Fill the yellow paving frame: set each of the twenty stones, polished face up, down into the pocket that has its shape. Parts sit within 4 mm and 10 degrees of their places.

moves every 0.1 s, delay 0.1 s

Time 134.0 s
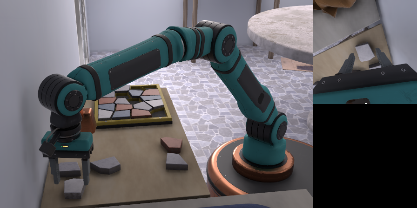C525 R446653458500600500400500507062

R501502501
R501507501
R501509501
R501508501
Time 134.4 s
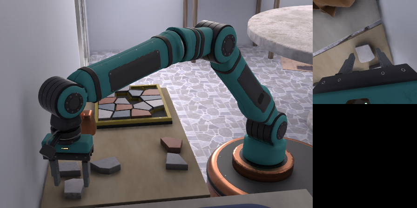C525 R446654458500600500400500507062

hold
R501501501
hold
R501499501500500500482
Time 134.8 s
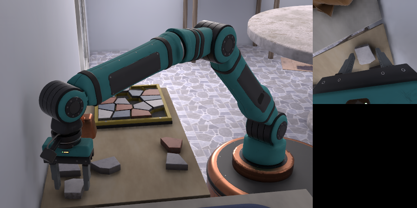C525 R446657458500600500400500507062

hold
hold
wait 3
R501489501
R501480501
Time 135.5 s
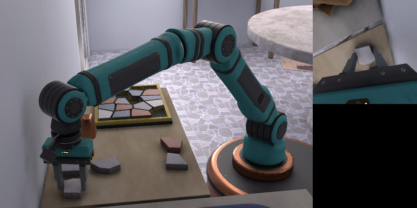C525 R446657458500600500400500507048

R502471504500498500500
R502468509500494500500
R504473523500485500500
R506480538499475500500
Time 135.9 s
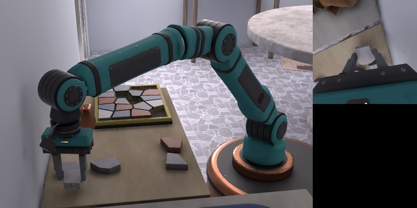C525 R446649459500600500400500504048

R510488555500465500500
R512492566500458500500
R513496571500454501500
R512498573500452501500
